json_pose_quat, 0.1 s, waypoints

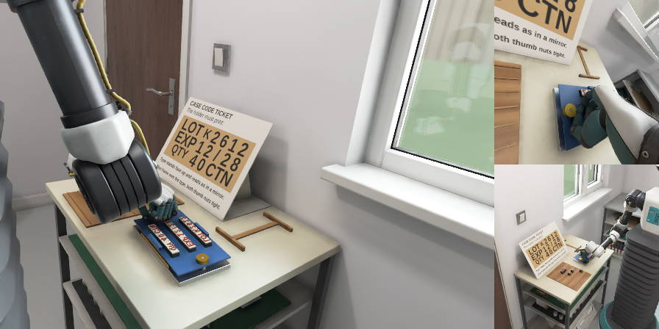R 208 -433 24, 0 0 -100, -50 -87 0, 0, tips 18 41 101, 20 54 102, 7 45 63, -10 43 56, -22 42 51. Base. Camera -512 -193 458, 78 -53 -33, -52 -85 11
{"arm": {"position": [0.208, -0.433, 0.024], "rotation": [0.002, -0.966, 0.258, 0.001], "gripper": 0.000, "thumb": [0.018, 0.041, 0.101], "index": [0.020, 0.054, 0.102], "middle": [0.007, 0.045, 0.063], "ring": [-0.010, 0.043, 0.056], "little": [-0.022, 0.042, 0.051]}, "base": [0.000, 0.000, 0.000]}

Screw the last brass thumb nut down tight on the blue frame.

{"arm": {"position": [0.211, -0.434, 0.025], "rotation": [0.002, -0.966, 0.260, 0.001], "thumb": [0.019, 0.042, 0.102], "index": [0.020, 0.053, 0.104], "ring": [-0.010, 0.042, 0.056], "little": [-0.021, 0.041, 0.051]}}
